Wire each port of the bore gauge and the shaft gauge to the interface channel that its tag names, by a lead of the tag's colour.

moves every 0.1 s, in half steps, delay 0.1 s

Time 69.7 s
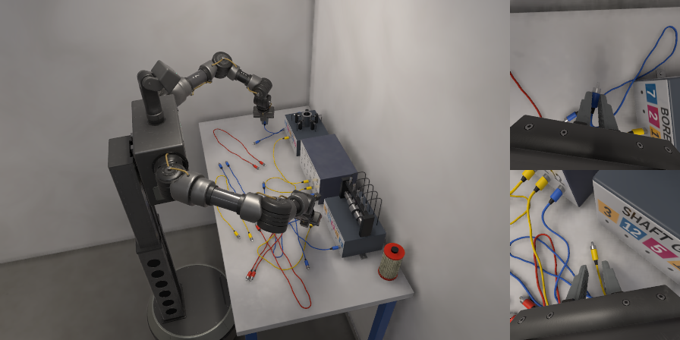C542 R548836535520589541590500457026e508739462 L502828710506593536598500482013e449730699

L515510501498540499500
L512510502498540499500e479510518
L512510502501540498500e475518521
L511512501501540498500
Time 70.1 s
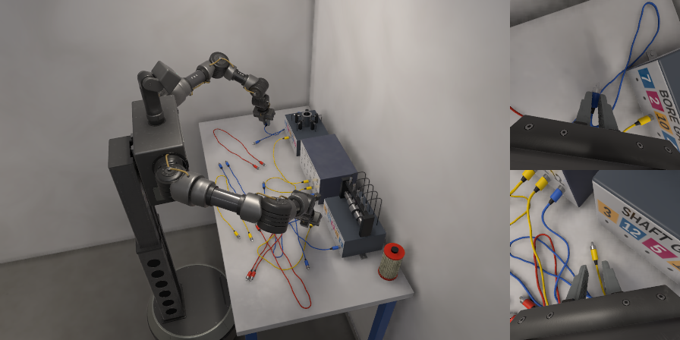C542 R548836535520589541590500457026e508739462 L505830710516593532589500454013e444732702

L512514499500540500500
L512514499500540500500
L513516500500540500500
L512516499500540500500
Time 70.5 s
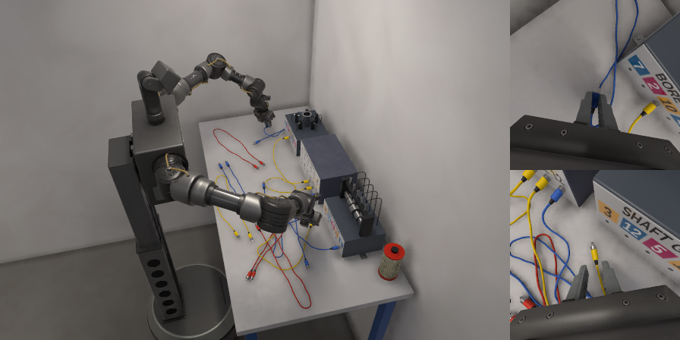C542 R548836535520589541590500457026e508739462 L508833710525593526572500431013e441734705

Re500502500 L512514499498540499500e483514511
L512514499498540499500e481516510
Re500502500 L511514501500540500500e486516509
L512512499501540498500e490512506
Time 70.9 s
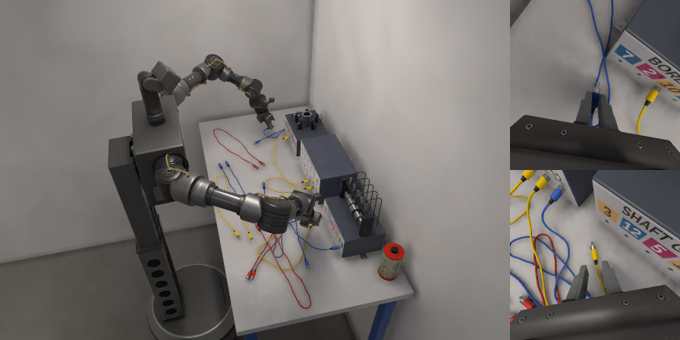C542 R548836535520589541590500457026e508739462 L510836710531593517549500413013e438737707

L510514498501540498500e494506503
L510512498500536500500e496514503
L508510497500528500500e495514502
L504510500500520500500e492516503
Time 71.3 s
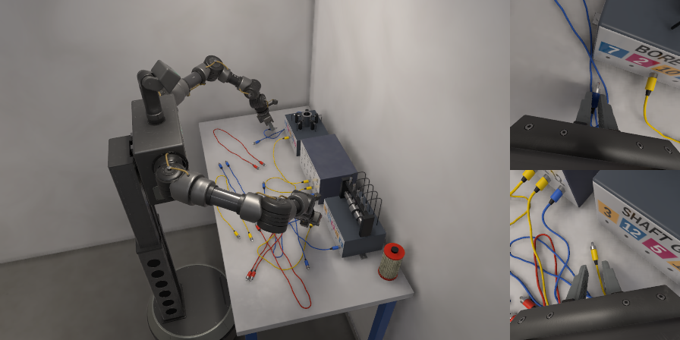C542 R548837535520589541590500457026e508739462 L512839710534593510528500404013e437738707

hold
L497502501500504500500
hold
L501498498
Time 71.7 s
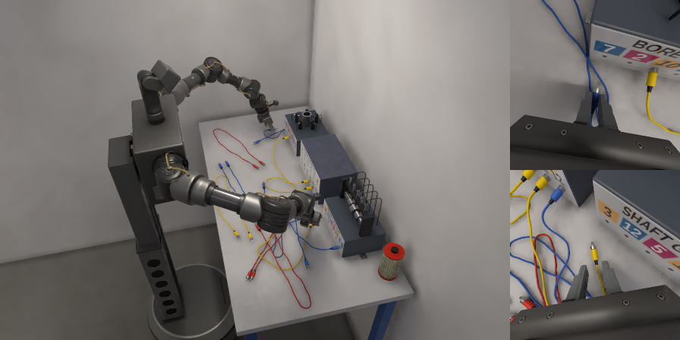C542 R548836535520589541590500457026e508739462 L513839710535593508520500402013e436740708

L504500500
L521500502
L537500506499498497500
L547498509
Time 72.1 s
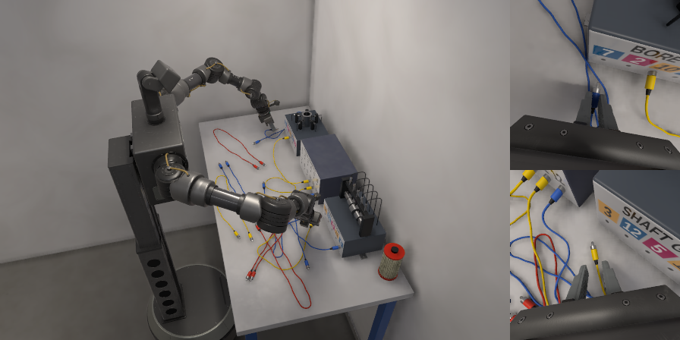C542 R548836535520589541590500457026e508739462 L517839711536593507521500402013e439741705

L547498509
L537500506
L525500504
L520500506
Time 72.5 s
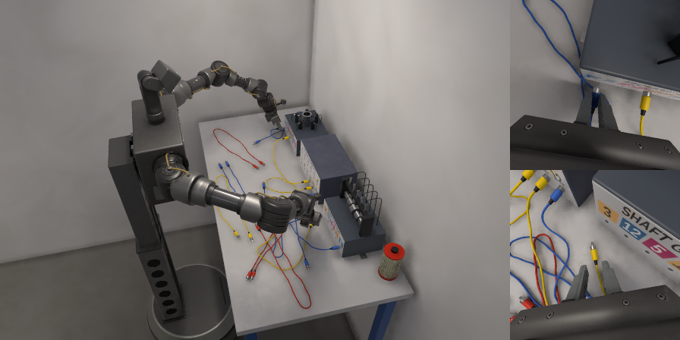C542 R548836535520589541590500457026e508739462 L525839712536593507521500402013e446743701

L524498506502500496500
L538500509
L553500512
R508506502 L547502509
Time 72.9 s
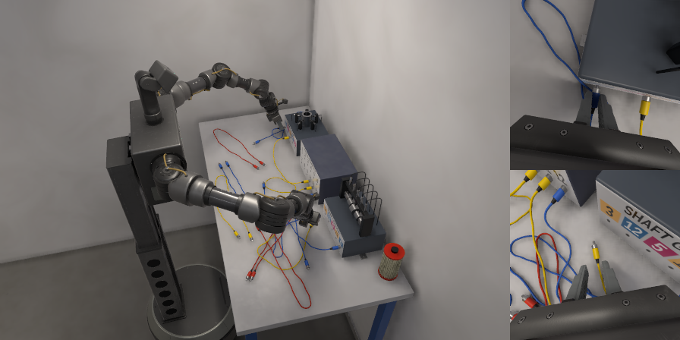C542 R547835535520589541590500457026e508739462 L526839713535594507521500402013e450745697

R511508501 L544502507
L521504502502500492500
L501502498500500496500
L497502496
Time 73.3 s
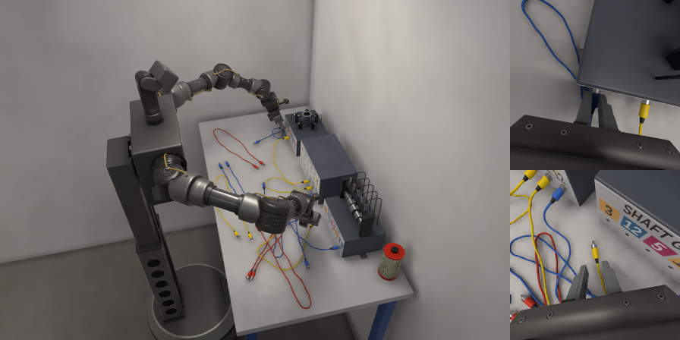C542 R548836534520589541590500457026e508739462 L527839713536593508521500402013e449744698

L497502496
R500500500 L497502496
hold
hold
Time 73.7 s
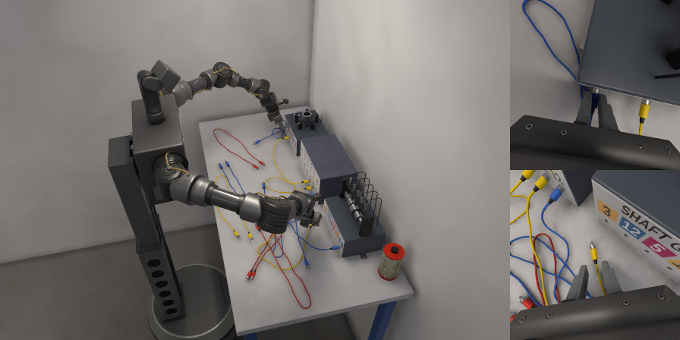C542 R548836534520589541590500457026e508739462 L527839713536593508522500402013e448744699

R503508508 L499502497499502502513
R507516517 L496500498
R513530527500502500500 L493490496
R516538531500504500500 L488476498
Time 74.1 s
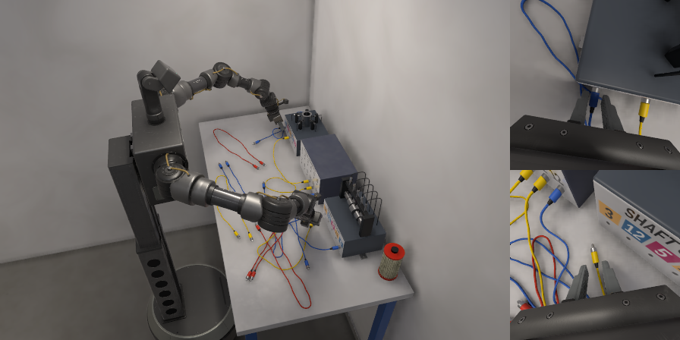C542 R550840538520589541590500456026e509742466 L526838713536593508521500402026e447743699

R511538526 L479466496500496500500
R506532514 L471462494499492502500
R502522505 L471470494498482504500
R498514499500502500474 L478484495497472505500
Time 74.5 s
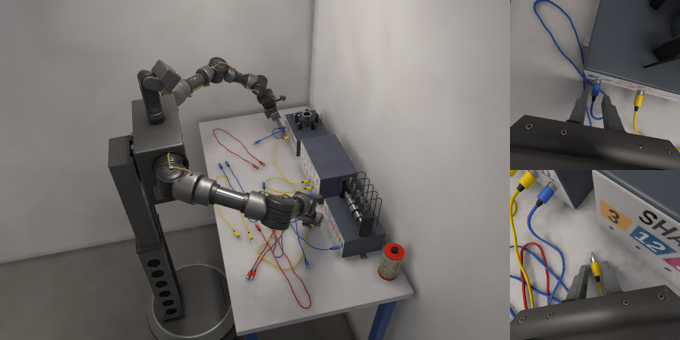C542 R551847542520589541590500455026e510747471 L521832712534593510528500404026e442738704

L485496494496464507500
L488502496496462507500
R503490499 L490504497496462507500
R501476498 L490502497496460507500e520498483
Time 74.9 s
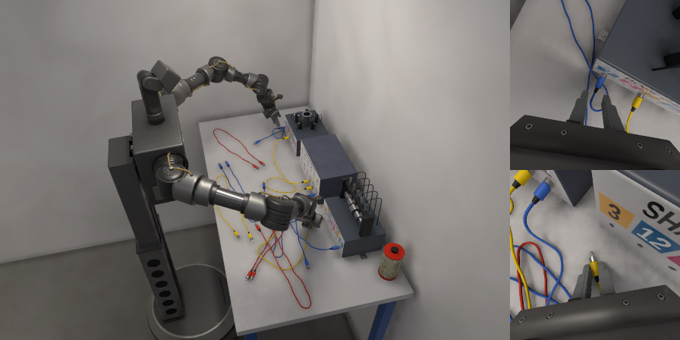C542 R552847541520589541589500455013e510747471 L519831711528595515549499413026e444738703

R501450494500506500500 L488500496496460507500e523498483
R503428486500512500500 L488500496496462507500e518500482
R506418476500520500500 L487502495495460506500
R508424468500526500500 L488502494495460504500
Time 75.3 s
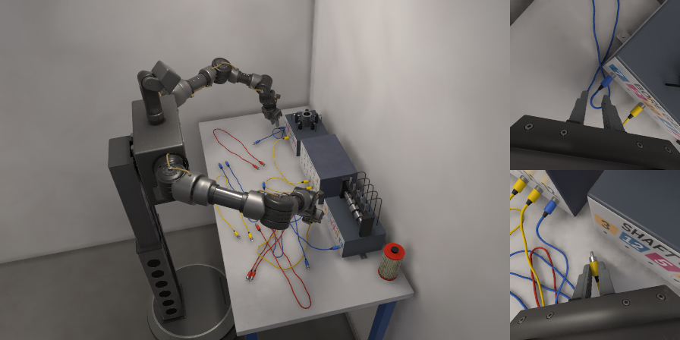C542 R552834539524589539585500447013e509739466 L516832710517597518574500433026e449738699

R510446463500532500500 L489502494495460504500
R511468461500536500500 L489502494495462504500
R511488458500538500500e493486483 L489502494496462503500
R512498455498538499500e494494486 L488502496497460501500
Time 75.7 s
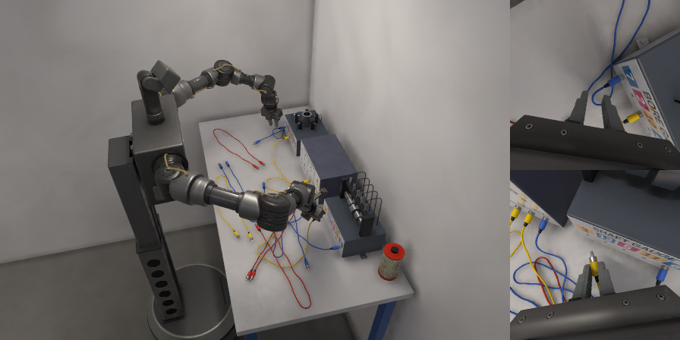C542 R554826532532589533572500430013e507734461 L514832709510598519588500453026e451740697

R512504455497538501500e497502489 L488502496497460501500
R510514455499536502500e496508491 L488502496499460502500
R510524455500538500500 L491502495500460500500
R511536454500538500500 L489502494500460500500
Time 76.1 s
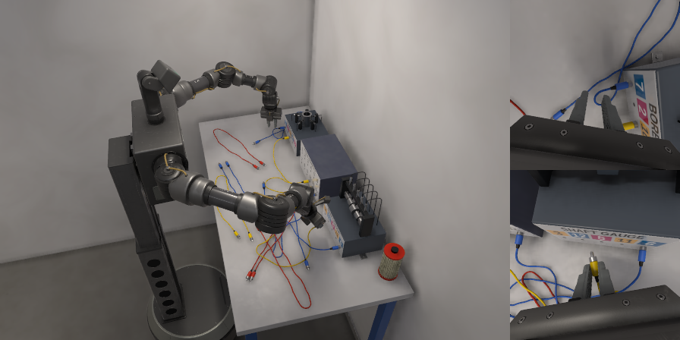C542 R557828521540589521547500412013e506735458 L512833709503598520599500485026e454742694

R511544456500536500500 L489500494500460500500
R508548459500534500500 L490500497500460500500
R505538469498526499500 L491502495500462500500
R504526479498518499500 L489502494500460500500e513498489
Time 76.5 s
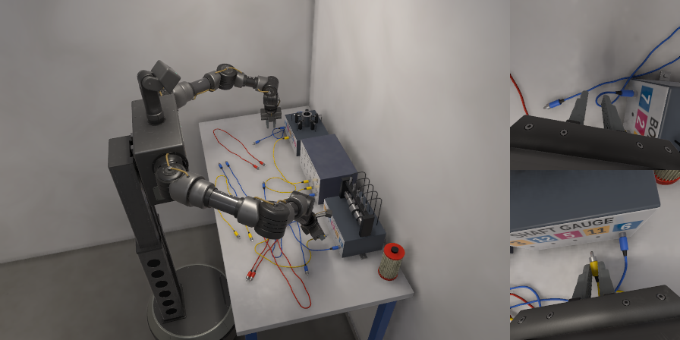C542 R559837513544589511525500403013e506741458 L510833708498598520599500514026e455743693

R503512490500510500500 L488502494500460500500e514490490
R500504496 L488500496499460502500e513484484
L489500494499460502500e515490483
L490500493500460500500e514488487
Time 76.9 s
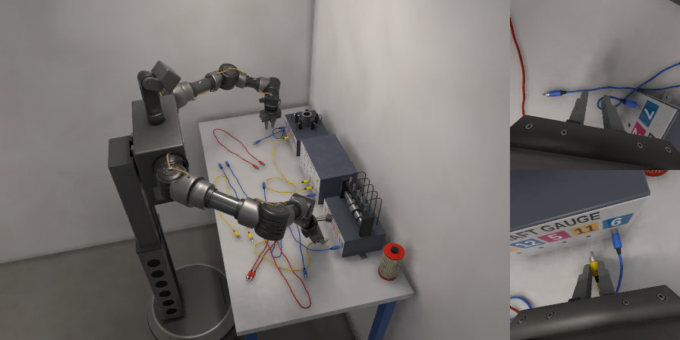C542 R559839512544589509521500402013e506742458 L507833706492598518591500542026e458741690

L488502494500460500500e509490491
L489502494500460500500e509498491
L489502494500460500500e506500492
L489502494500460500500e504500493
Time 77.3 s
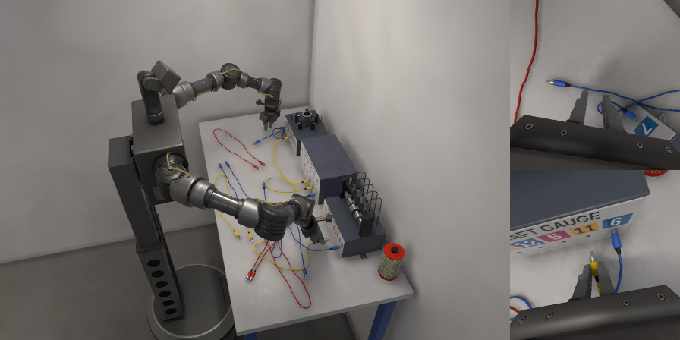C542 R559839512544589509521500402013e506742458 L505834705487598515575500566026e460740688

L489500494500460500500e505504496
L489502492500460500500e504506497
L490502493500460500500e505502496
L490502493500462500500e504498497
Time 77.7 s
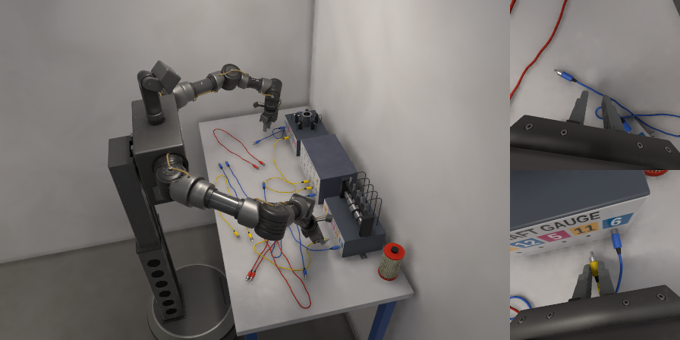C542 R559839512544589509521500402013e506742458 L503834704483598511552500585026e461741687

L490500493500460500500e503500499
L490500493499460502500e503500495
L489502494499460502500e507504495
L490502493500462504500e508508489
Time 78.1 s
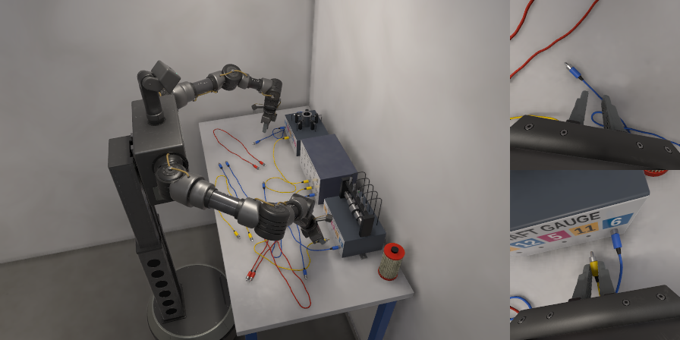C542 R559839512544589509521500402013e506742458 L501834703480598506529500596026e461740687

L490502493501460507500e511506483
Re503500499 L488502494501460507500e515508485
L490498493501460507500e514504482
L490498493499462506500e514506482
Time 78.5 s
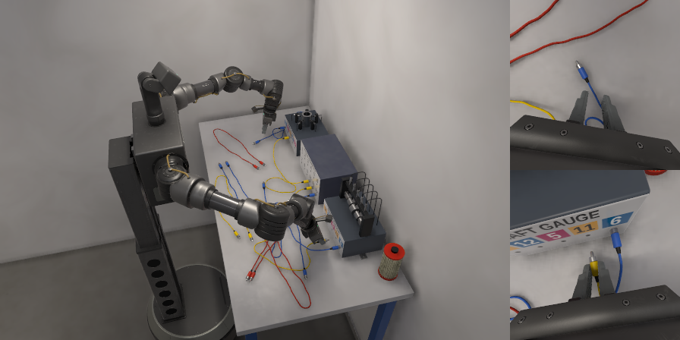C542 R560839512544589509521500402013e506742458 L499834701475597499497500600026e464742683

L489506492498462508500e511512479
L490502493498460508500e511508483
L490504493499462506500e507514490
L491504491499462506500e504510493
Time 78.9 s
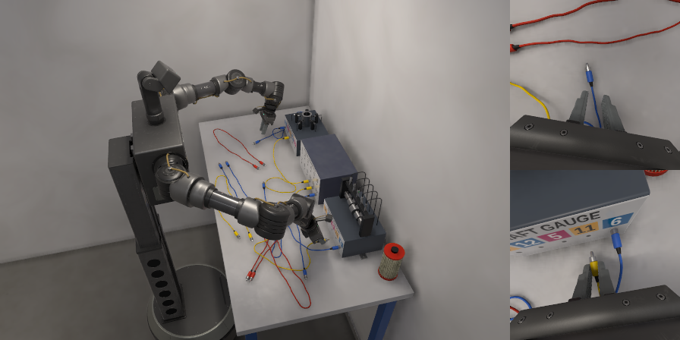C542 R559839511544589509521500402013e506742458 L497835699471595490469500595026e466744680

L490506493496460507500e503506495
L490506493496464507500e502508496
L492504494497472505500e498504504
L497502494498480504500
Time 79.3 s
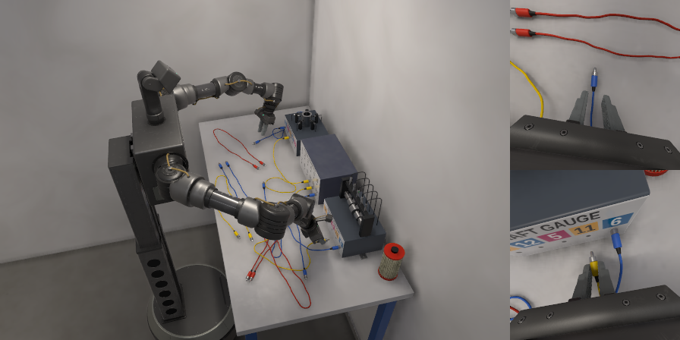C542 R559839512544589509521500402013e506742458 L495836698470594481446500584026e466746679

hold
L498500499500496500500
hold
hold
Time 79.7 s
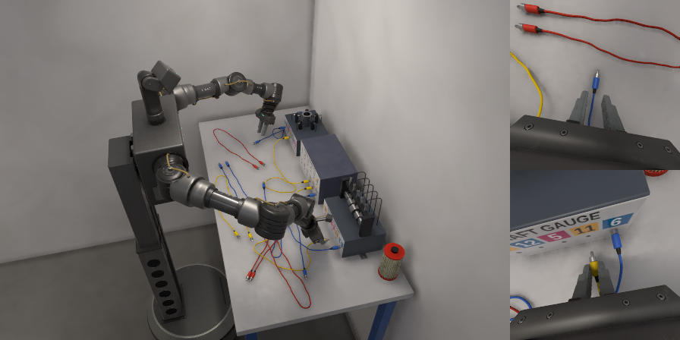C542 R559839511544589509521500402013e506742458 L495837697471593479442500582026e466746680

R522498505499500497500
R543498509500500496500
R540500510502500496500
R526500507
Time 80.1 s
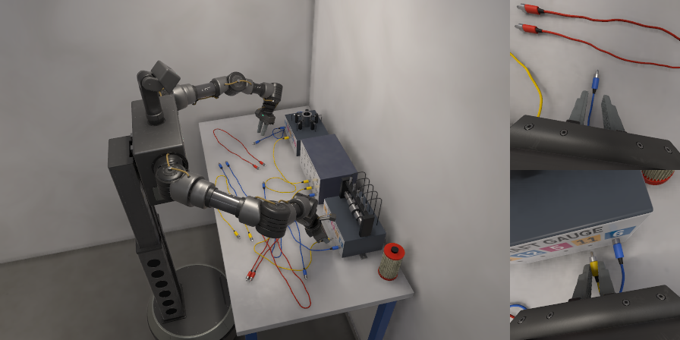C542 R566839513546588510521500402013e507743461 L495837697471593479442500582026e466746680

R521500504501500498500
R525500504
R537500508500500496500
R547502509
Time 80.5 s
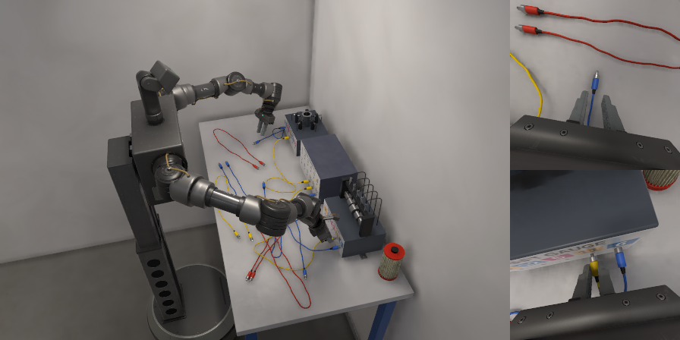C542 R568839513545589510522500402013e508743464 L494836697471594479442500582026e466746680

R545502508501502494500
R533502506
R517500502501502494500
R499500497502502496500
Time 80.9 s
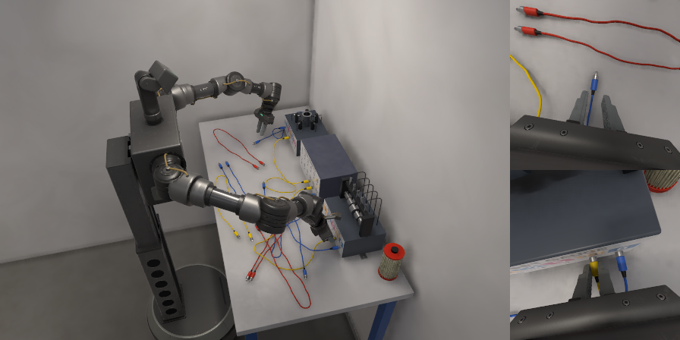C542 R569839513545589509521499402013e508744465 L494836697471593479442500582026e466746680

R495500497501500498500
hold
hold
R496500498 L498500499
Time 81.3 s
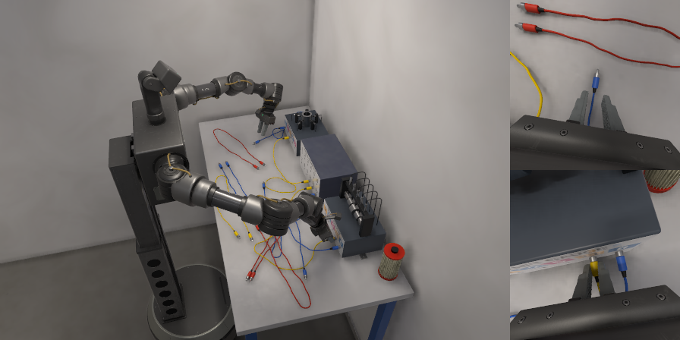C542 R569839513545589509521500402013e508743463 L495837698471593479442500582026e466746680

R496500498500500500513 L503500499
hold
hold
hold
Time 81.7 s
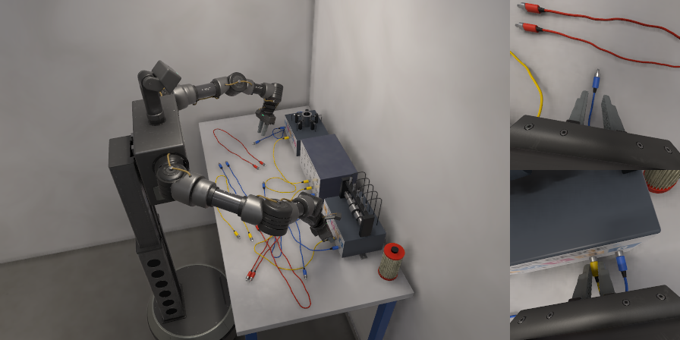C542 R569839513545589509521499402026e508743463 L496837697471593479442500582026e466746679

hold
R501500503 L497500501
R501498503
R496490503
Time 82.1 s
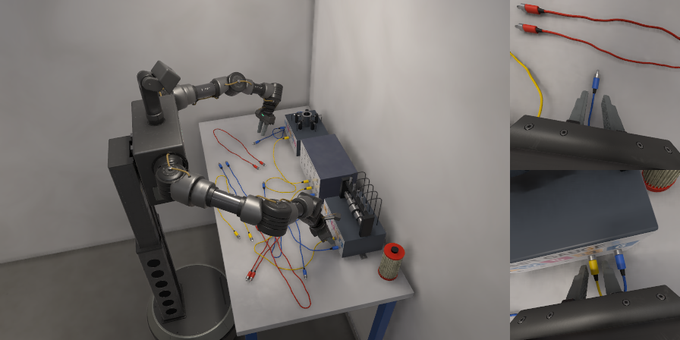C542 R568839513545589509521500402026e508743463 L495837697471593479442500582026e466746680

R491478500
R478466500500498500500e495474484
R465460507500494500500e493470478
R453470530500484500500e497476485
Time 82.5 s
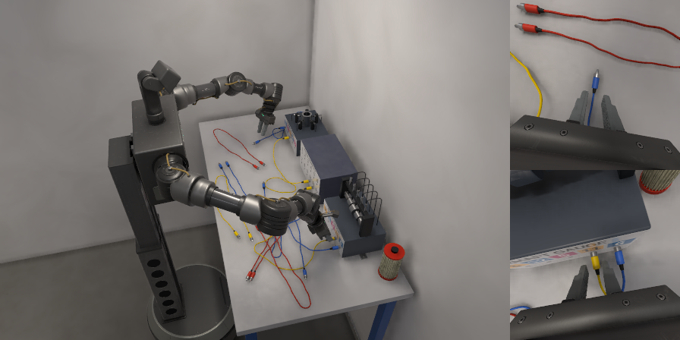C542 R564833514545588510523500403026e507739460 L495837697471593479442500582026e466746680

R445486553500474500500e501488498
R443496570500466500500e506492510
R443502579499462502500
R441504582501462503500
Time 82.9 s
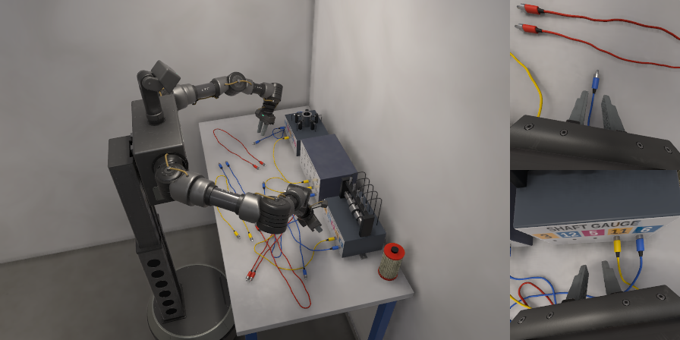C542 R553831527542589520544499410026e508737462 L495837697471593479442500582026e466746680

R440506579502462501500
R440504581500462500500
R440504579500462500500
R440504579500462500500
